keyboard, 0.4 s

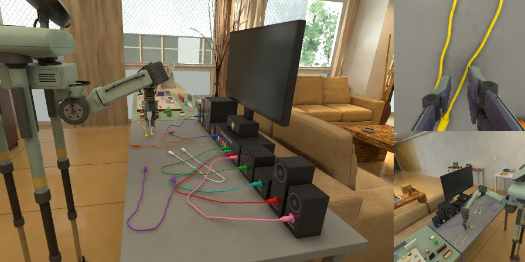R -274 439 1432, 0 100 0, 84 0 54, 22. Base. Camera 487, 1 32 95, 100 -4 0

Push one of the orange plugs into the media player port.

> d21 r17 s5 q24 l1
